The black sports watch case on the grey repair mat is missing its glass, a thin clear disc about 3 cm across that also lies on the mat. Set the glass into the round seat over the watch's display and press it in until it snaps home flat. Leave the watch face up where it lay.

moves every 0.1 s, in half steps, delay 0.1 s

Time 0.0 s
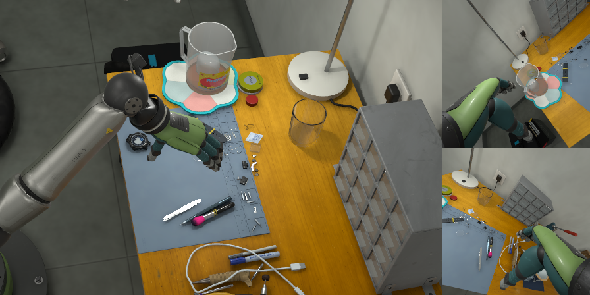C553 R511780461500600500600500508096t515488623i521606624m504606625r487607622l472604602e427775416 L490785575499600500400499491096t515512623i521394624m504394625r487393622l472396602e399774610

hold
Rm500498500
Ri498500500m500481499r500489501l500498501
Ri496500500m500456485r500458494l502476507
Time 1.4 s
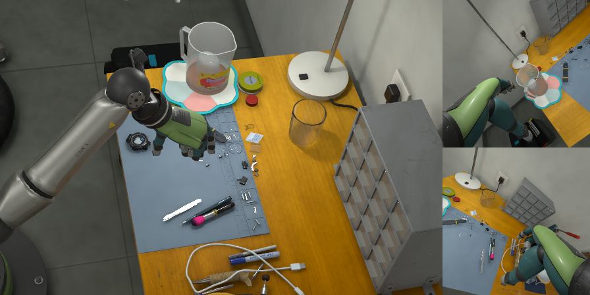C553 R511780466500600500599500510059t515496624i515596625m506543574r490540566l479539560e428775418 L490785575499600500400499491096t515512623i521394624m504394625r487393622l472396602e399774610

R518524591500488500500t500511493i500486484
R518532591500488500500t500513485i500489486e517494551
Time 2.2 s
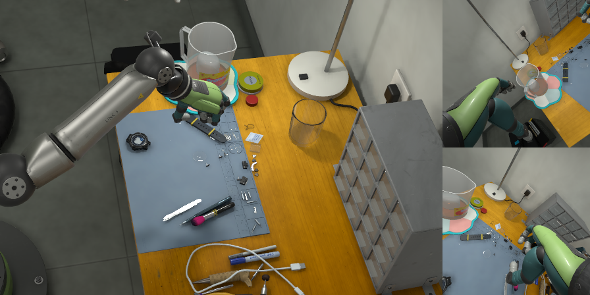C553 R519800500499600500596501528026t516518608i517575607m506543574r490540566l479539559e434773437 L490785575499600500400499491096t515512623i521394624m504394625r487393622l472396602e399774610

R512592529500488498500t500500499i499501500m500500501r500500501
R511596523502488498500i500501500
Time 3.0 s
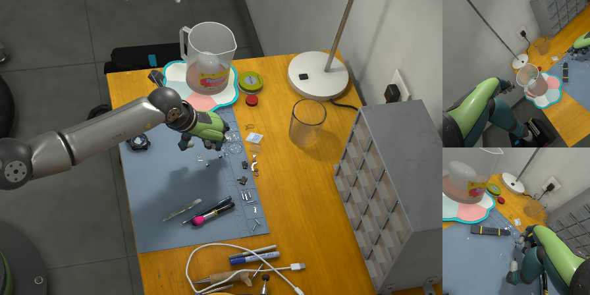C553 R522833507499600500592501538026t516519607i517575607m506543575r490540566l479539560e431777448 L490785575499600500400499491096t515512623i521394624m504394625r487393622l472396602e399774610

R500502500
hold
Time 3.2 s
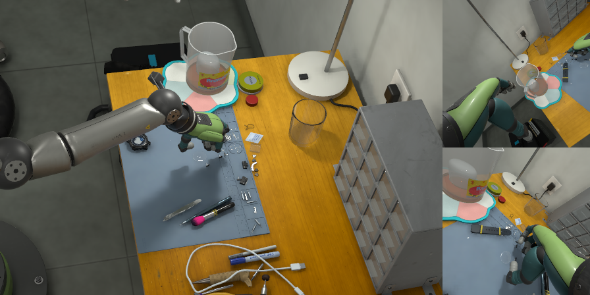C553 R522833508500600500592500538026t516519607i517575607m506543575r490540566l479539560e431777449 L490785575499600500400499491096t515512623i521394624m504394625r487393622l472396602e399774610

hold
R500510498
R500528498
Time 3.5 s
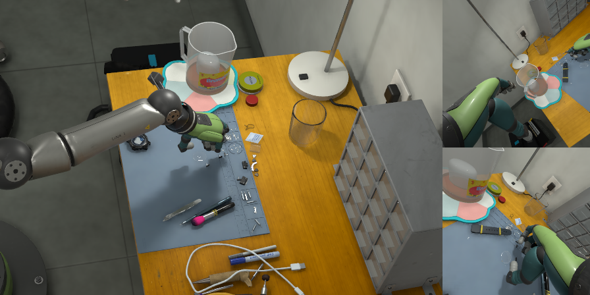C553 R522833507500600500592500538026t516519607i517575607m506543575r490540566l479539560e431777449 L490785575499600500400499491096t515512623i521394624m504394625r487393622l472396602e399774610

R500540500
R502542500
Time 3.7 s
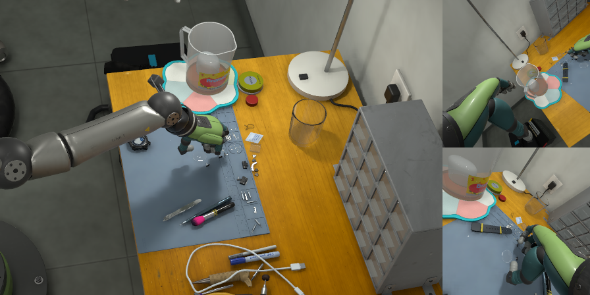C553 R522836507500600500592500538026t516519607i517575607m506543575r490540566l479539560e431777449 L490785575499600500400499491096t515512623i521394624m504394625r487393622l472396602e399774610

R500538500
R500532500e504494504
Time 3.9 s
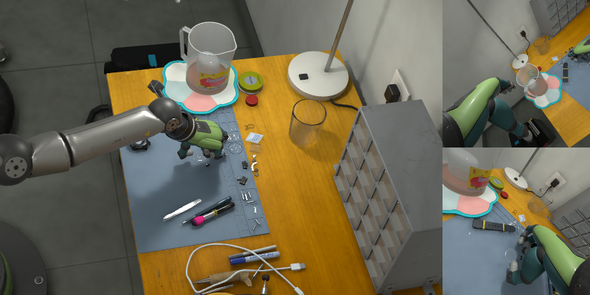C553 R522841507499600500592501538026t516519607i517575607m506543575r490540566l479539560e431777451 L490785575499600500400499491096t515512623i521394624m504394625r487393622l472396602e399774610

R500524500e506492500
R502520498e506494502
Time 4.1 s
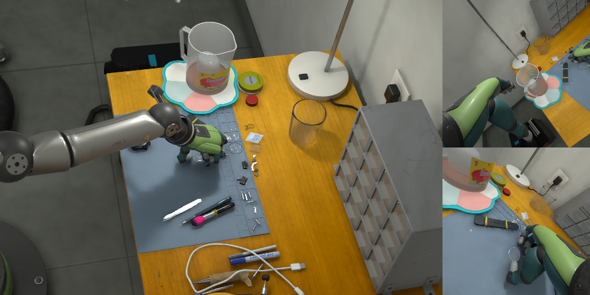C553 R522844507500600500592500539026t516519607i517575607m506543575r490540566l479539560e431776452 L490785575499600500400499491096t515512623i521394624m504394625r487393622l472396602e399774610

R498518498e502496504
R498518498i499502501e500500502
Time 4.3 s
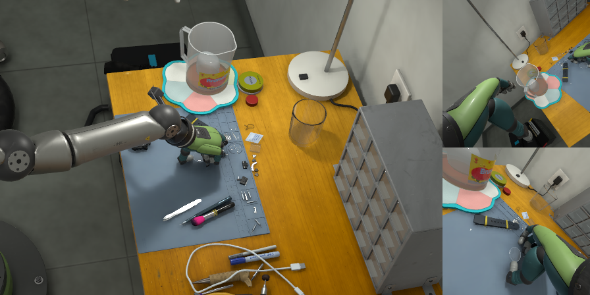C553 R523845508500600500592500538026t516519606i517574607m506543575r490540566l479539560e432775452 L490785575499600500400499491096t515512623i521394624m504394625r487393622l472396602e399774610

hold
Ri499502502
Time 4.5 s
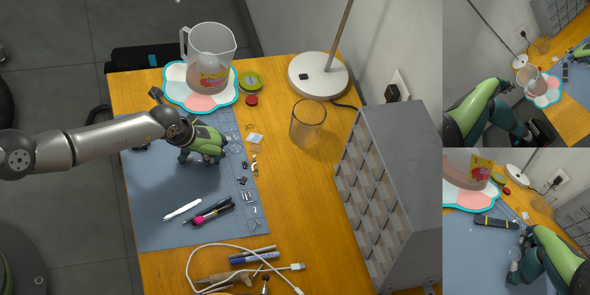C553 R523845508500600500592500538026t516519606i517574606m506543575r490540566l479539560e432775452 L490785575499600500400499491096t515512623i521394624m504394625r487393622l472396602e399774610

Rt501499500
Rt501500500
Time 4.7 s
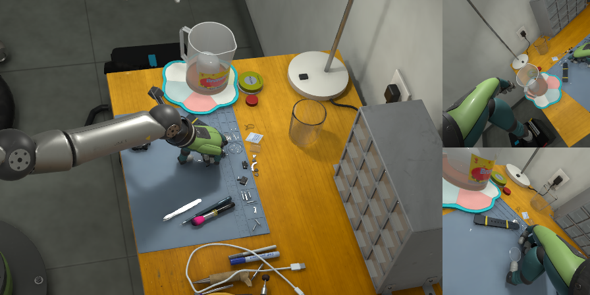C553 R523845508500600500592500538026t516519606i517574606m506543575r490540566l479539560e432775452 L490784575499600500400499491096t515512623i521394624m504394625r487393622l472396602e399774610

R498516498t501505500i500496501
R498508498
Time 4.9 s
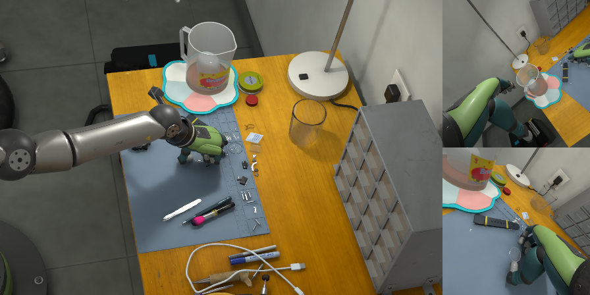C553 R523845508500600500592500539026t516518606i517574607m506543575r490540566l479539560e432775452 L490785575499600500400499491096t515512623i521394624m504394625r487393622l472396602e399774610

R498506498i500496501
Ri501496501
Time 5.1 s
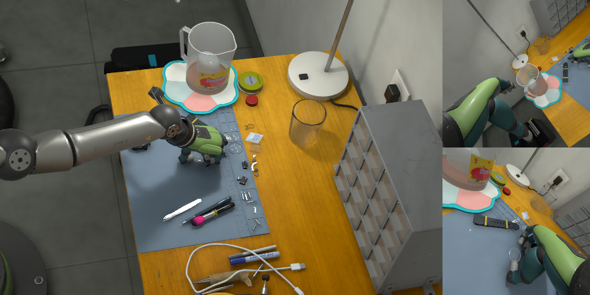C553 R523845508500600500592500539022t516521606i517572607m506543575r490540566l479539560e432775452 L490785576499600500400499491096t515512623i521394624m504394625r487393622l472396602e399774610

Ri500496501
R496506498t501502500i501495500
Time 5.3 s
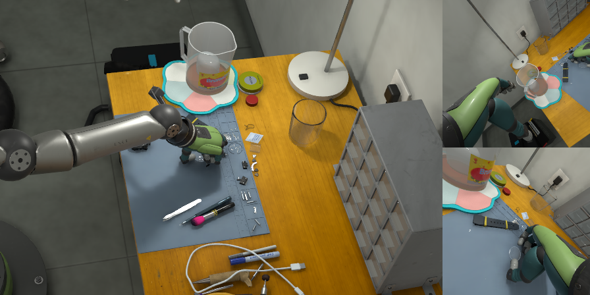C553 R523845508500600500592500538019t517523606i517571607m506543575r490540566l479539560e432775452 L490785576499600500400499491096t515512623i521394624m504394625r487393622l472396602e399774610

Rt500503500
Rt500503500i500495500
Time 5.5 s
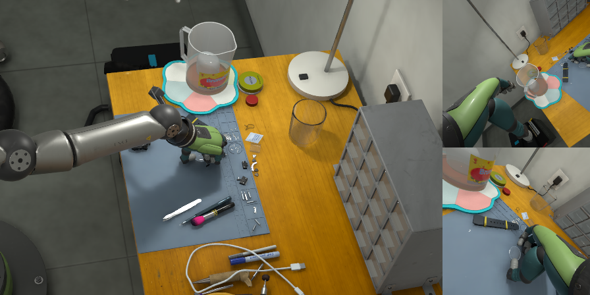C553 R523845508500600500592500538018t517524606i517569607m506543575r490540566l479539560e432775452 L490785575499600500400499491096t515512623i521394624m504394625r487393622l472396602e399774610

Rt500503500i500496501
Rt500499500i500500501
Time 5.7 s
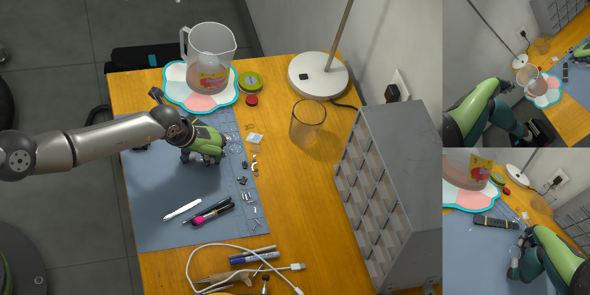C553 R523845507500600500592500538015t517525606i517567607m506543575r490540566l479539560e432775452 L490785575499600500400499491096t515512623i521394624m504394625r487393622l472396602e399774610

Rt500502499i500498499m500500499r500500499l500500499
Rt500503499i500497499m500500497r500500497l500500497
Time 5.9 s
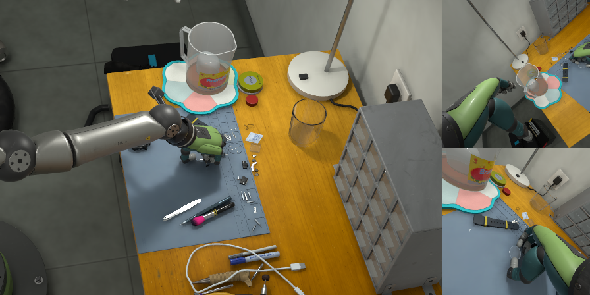C553 R523845508500600500592500538015t517525607i517566608m506543575r490540566l479539560e432775452 L490785575499600500400499491096t515512623i521394624m504394625r487393622l472396602e399774610

hold
Ri501496499m500500497r500500497l500500497
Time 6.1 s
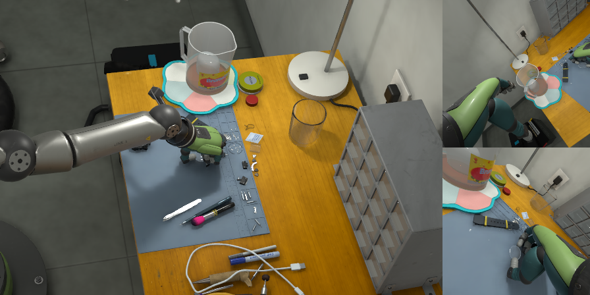C553 R523845508500600500592500538015t517526606i517567607m506543573r490540565l479539558e432775452 L490785575499600500400499491096t515512623i521394624m504394625r487393622l472396602e399774610

Rm500500497r500500497
Rm500500497r500500497l500500498
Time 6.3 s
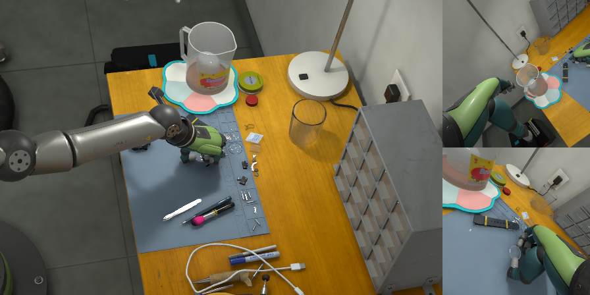C553 R523845507500600500592500538015t517526607i517567607m506543571r490540563l479539557e432775452 L490785575499600500400499491096t515512623i521394624m504394625r487393622l472396602e399774610

R498506498500500500500t500503499m500500497r500500497l500501498
R498500498
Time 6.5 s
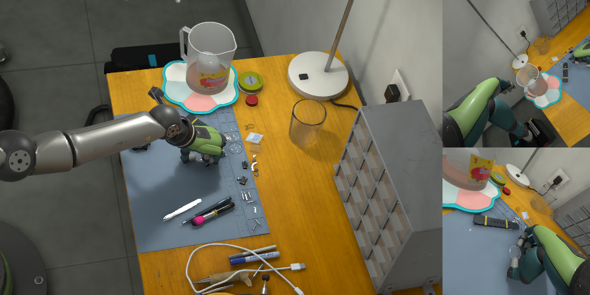C553 R523845507500600500592500538015t517526607i518567607m506543569r490540561l479539555e432775452 L490785575499600500400499491096t515512623i521394624m504394625r487393622l472396602e399774610

R498492498m500500497r500501498l500501498
R498486500
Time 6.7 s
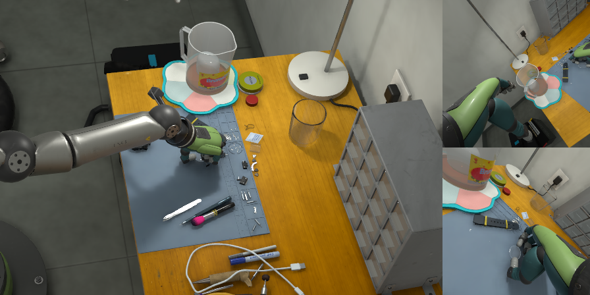C553 R523845507500600500592500538015t517526607i518567607m506543568r491540559l479540554e432775451 L490785575499600500400499491096t515512623i521394624m504394625r487393622l472396602e399774610

R500482500
R500480500m500501498r499501499l500501499
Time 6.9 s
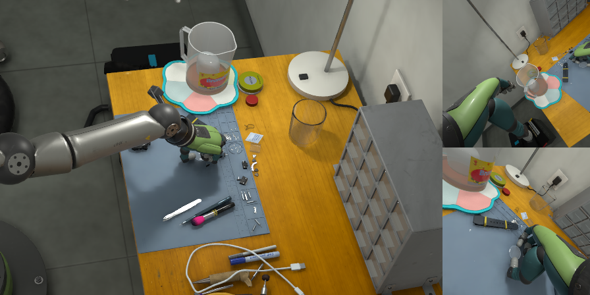C553 R522843507500600500592500538015t517526607i518567607m506543566r491541558l478541553e432776450 L490785575499600500400499491096t515512623i521394624m504394625r487393622l472396602e399774610

R500476500t500502499i500497499m500501500r499502500
R500480500t500501499m500500501r500501501l500500501
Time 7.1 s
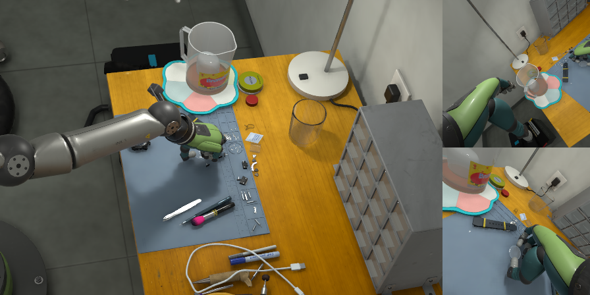C553 R522841507500600500592500538015t517526607i518567607m506544565r490541558l478541552e432776449 L490785575499600500400499491096t515512623i521394624m504394625r487393622l472396602e399774610

Rm500500502r500500502l501499502
Rm500500502
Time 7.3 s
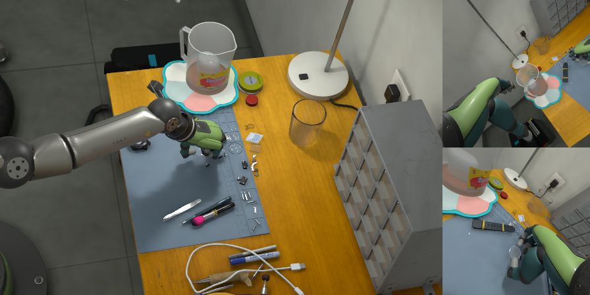C553 R522839507500600500592500538015t517526607i517567607m506544565r490542558l478541552e432776448 L490785575499600500400499491096t515512623i521394624m504394625r487393622l472396602e399774610

hold
hold
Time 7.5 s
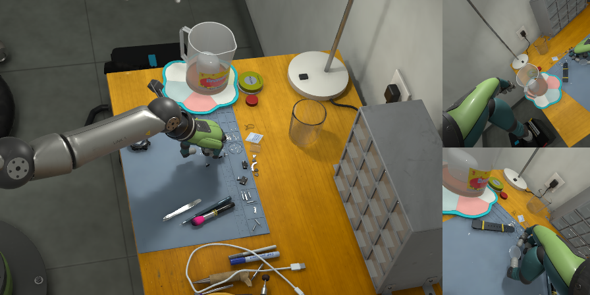C553 R522839507500600500592500538015t517526607i517567608m506544567r490542560l479540554e432776448 L490785575499600500400499491096t515512623i521394624m504394625r487393622l472396602e399774610

R496490502
R488476503500498500500
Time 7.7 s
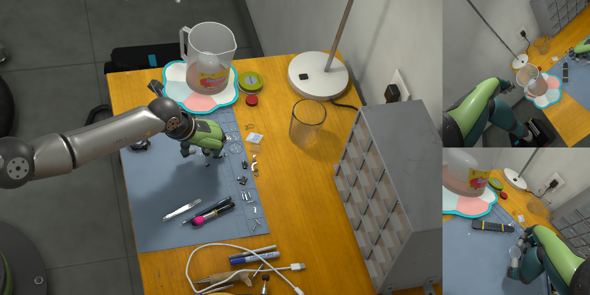C553 R522839507500600500592500538015t517526607i517567608m506544567r490542560l479540554e432776448 L490785575499600500400499491096t515512623i521394624m504394625r487393622l472396602e399774610

R476464504500494500500
R459460507500492500500
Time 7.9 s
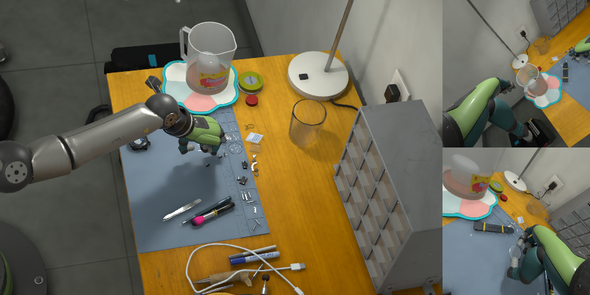C553 R521835508500600500592500539015t517526607i517567608m506544567r490542560l479540554e432776447 L490785575499600500400499491096t515512623i521394624m504394625r487393622l472396602e399774610

R443460512500492500500
R427468515500490502500
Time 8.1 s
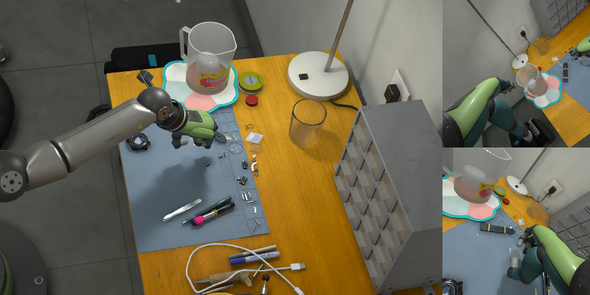C553 R515831509501600500591499542015t517526607i517567608m506544567r490542560l479540554e430779443 L490785575499600500400499491096t515512623i521394624m504394625r487393622l472396602e399774610

R419482515500490502500
R417496515500490502500t500502499e468526466
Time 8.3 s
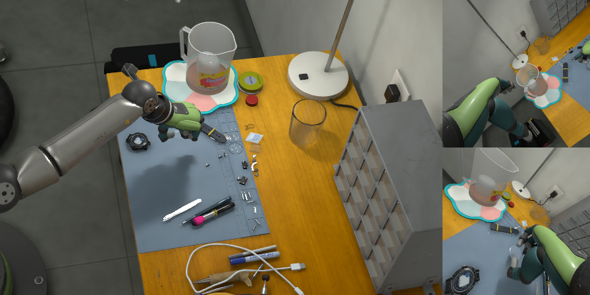C553 R507827510500600500589500546015t517526607i517567608m506544567r490542560l479540554e427782439 L490785575499600500400499491096t515512623i521394624m504394625r487393622l472396602e399774610

R421504517500492502500i501496499
R433510514500492500500t500503499i501495499m500500499r500500499l500500499
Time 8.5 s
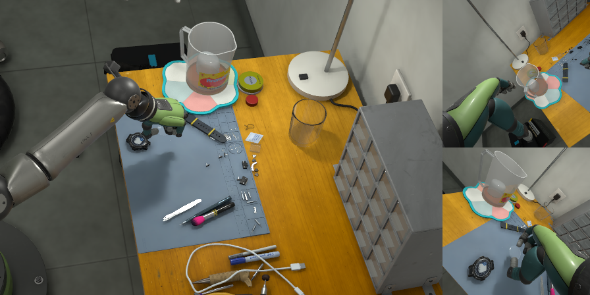C553 R500827511500600500588500548015t517526607i517567608m506544567r490542560l479540554e423785435 L490785575499600500400499491096t515512623i521394624m504394625r487393622l472396602e399774610

R447512511t500504498m500500498r500501498
R461512508t499502499i500496499
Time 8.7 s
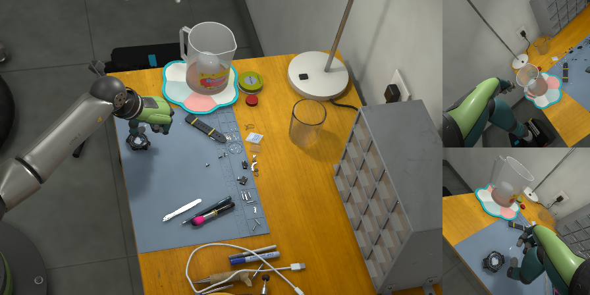C553 R491828513501600500586499551015t517526607i518567608m506544567r490542559l479540553e420787433 L490785575499600500400499491096t515512623i521394624m504394625r487393622l472396602e399774610

R478508505m500500501r500500501l500500501
Rt500502499
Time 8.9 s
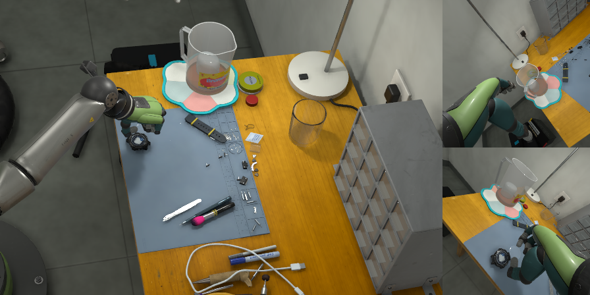C553 R487829514501600500586499551015t517526607i517567608m506544566r490542558l479540553e417789432 L490785575499600500400499491096t515512623i521394624m504394625r487393622l472396602e399774610

hold
R500500500
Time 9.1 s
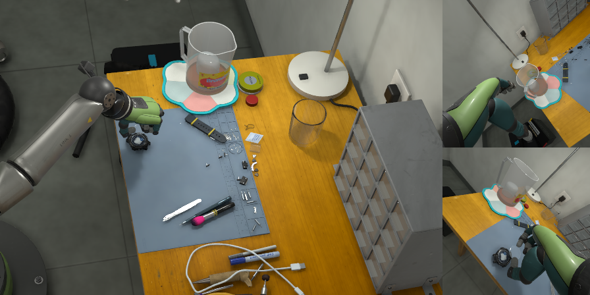C553 R487830514500600500586499551015t517526607i517567608m506544567r490542560l478540554e416790432 L490785575499600500400499491096t515512623i521394624m504394625r487393622l472396602e399774610

hold
R498514502
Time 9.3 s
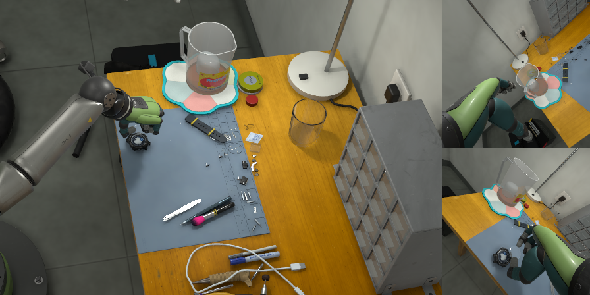C553 R487830514500600500586500551015t517526607i517567608m506544567r490542560l478540554e416790432 L490785575499600500400499491096t515512623i521394624m504394625r487393622l472396602e399774610

R496538504
R494548504
